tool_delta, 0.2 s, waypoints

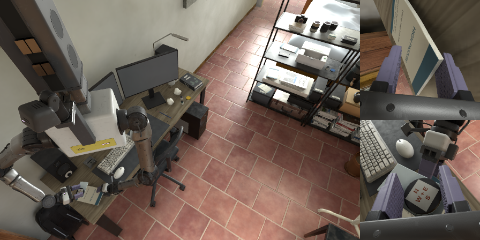R -658 1356 450, 78 39 49, 53 0 -85, 48. L -572 1505 497, -81 59 4, 59 81 -3, 47. Base. Camera 2317, -1 80 60, 100 1 0

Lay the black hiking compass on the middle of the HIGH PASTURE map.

R500500500500500500494 L500504505490500500503 B500500500
